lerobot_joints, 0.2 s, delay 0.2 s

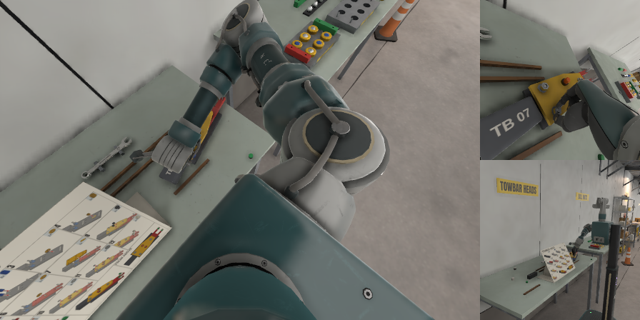R joints 78 37 -117 127 -142 99 -38, 402 -122 64, -1 0 -100, 74 -67 0, 3, tips 13 34 124, 16 60 125, 7 44 67, -10 40 59, -21 40 54. Torso joints 794. Base. Head -49 69. Camera 90 -46 639, 23 -27 -93, -76 -65 0
{"j1.pos": 78.4, "j2.pos": 37.5, "j3.pos": -116.7, "j4.pos": 127.2, "j5.pos": -142.3, "j6.pos": 99.2, "j7.pos": -38.4, "grip.pos": 3, "thumb_x.pos": 12.7, "thumb_y.pos": 33.7, "thumb_z.pos": 123.6, "index_x.pos": 15.7, "index_y.pos": 60.2, "index_z.pos": 125.0, "middle_x.pos": 6.6, "middle_y.pos": 43.6, "middle_z.pos": 67.0, "ring_x.pos": -9.5, "ring_y.pos": 40.2, "ring_z.pos": 59.1, "little_x.pos": -20.9, "little_y.pos": 40.4, "little_z.pos": 53.7, "t1.pos": 793.8, "forward.pos": 0.0, "left.pos": 0.0, "turn_left.pos": 0.0, "pan.pos": -49.2, "tilt.pos": 68.8}

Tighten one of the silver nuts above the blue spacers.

{"j1.pos": 83.1, "j2.pos": 26.8, "j3.pos": -116.2, "j4.pos": 111.2, "j5.pos": -106.7, "j6.pos": 103.0, "j7.pos": 1.0, "grip.pos": 0, "thumb_x.pos": 17.2, "thumb_y.pos": 48.5, "thumb_z.pos": 118.8, "index_x.pos": 18.4, "index_y.pos": 43.5, "index_z.pos": 118.8, "middle_x.pos": 6.6, "middle_y.pos": 44.1, "middle_z.pos": 63.7, "ring_x.pos": -10.0, "ring_y.pos": 41.6, "ring_z.pos": 56.4, "little_x.pos": -21.2, "little_y.pos": 41.7, "little_z.pos": 51.7, "t1.pos": 793.9, "forward.pos": 0.0, "left.pos": 0.0, "turn_left.pos": 0.0, "pan.pos": -49.2, "tilt.pos": 68.8}
